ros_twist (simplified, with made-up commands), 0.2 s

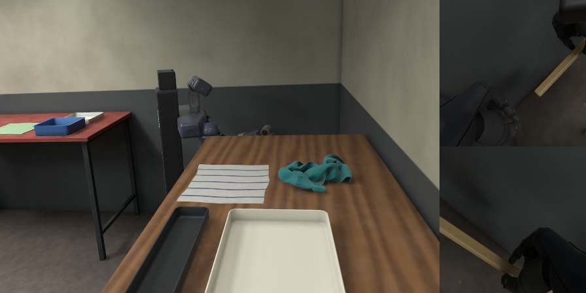R 573 -109 442, 0 0 -100, 97 -26 0, 10, tips 15 30 124, 15 64 125, 7 45 63, -10 43 56, -22 41 51. L 588 100 490, -1 -1 -100, -88 48 0, 0, tips 14 -42 124, 17 -53 126, 7 -44 68, -10 -41 60, -21 -41 54. Base. Camera -200 -2253 1351, 15 95 -28, 98 -17 -6

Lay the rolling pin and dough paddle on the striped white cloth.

right_twist: {linear: {x: 0.004, y: 0.001, z: -0.088}, angular: {x: 0.00, y: 0.00, z: 0.00}}
right_gripper: {position: 0.000}
right_thumb: {thumb_x: 0.000, thumb_y: 0.000, thumb_z: 0.000}
right_index: {index_x: 0.000, index_y: 0.000, index_z: 0.000}
right_middle: {middle_x: 0.000, middle_y: 0.000, middle_z: 0.000}
right_ring: {ring_x: 0.000, ring_y: 0.000, ring_z: 0.000}
right_little: {little_x: 0.000, little_y: 0.000, little_z: 0.000}
left_twist: {linear: {x: -0.001, y: -0.001, z: -0.088}, angular: {x: 0.00, y: 0.00, z: 0.00}}
left_gripper: {position: 0.000}
left_thumb: {thumb_x: 0.000, thumb_y: 0.000, thumb_z: 0.000}
left_index: {index_x: 0.000, index_y: 0.000, index_z: 0.000}
left_middle: {middle_x: 0.000, middle_y: 0.000, middle_z: 0.000}
left_ring: {ring_x: 0.000, ring_y: 0.000, ring_z: 0.000}
left_little: {little_x: 0.000, little_y: 0.000, little_z: 0.000}
cmd_vel: {linear: {x: 0.000, y: 0.000}, angular: {z: 0.00}}
